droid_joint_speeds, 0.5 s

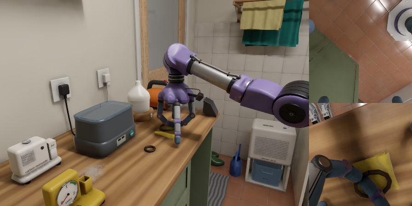R joints 45 24 63 72 -140 18, 679 -493 28, 0 0 -100, 91 42 -1, 2, tips 0 -10 162, 115 0 177, 0 11 163, -115 0 177. L joints -6 133 120 -76 76 -87, 444 405 245, 0 0 -100, 0 -100 0, 195, tips 0 110 179, 110 0 179, 0 -110 179, -110 0 179. Camera 389 250 379, 44 -85 -30, -89 -45 -2

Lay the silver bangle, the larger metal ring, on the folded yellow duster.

[-0.02, -0.01, -0.03, -0.07, 0.09, -0.07, 1.00, 0.000, 0.000, 0.000, 0.000, 0.000, 0.000, 0.000, 0.000, 0.000, 0.000, 0.000, 0.000, 0.00, 0.00, 0.00, 0.00, 0.00, 0.00, 0.00, 0.000, 0.000, 0.000, 0.000, 0.000, 0.000, 0.000, 0.000, 0.000, 0.000, 0.000, 0.000]
